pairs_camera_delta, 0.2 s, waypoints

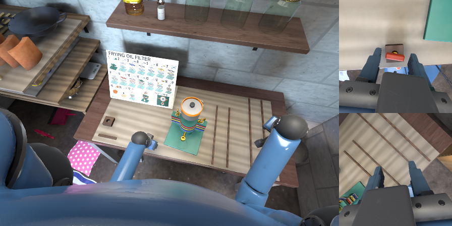R 434 78 672, 36 17 92, 65 66 -37, 50. L -107 181 934, 11 27 96, 90 37 -21, 54. Base. Camera 1734, 0 -49 -87

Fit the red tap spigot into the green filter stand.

R: position x=+0 y=+0 z=+0 | L: position x=+0 y=+5 z=+9 rotation rx=+0.1 ry=+0.0 rz=+0.0 grip=-40 | base forward=+0 left=+0 turn_left=+0.0
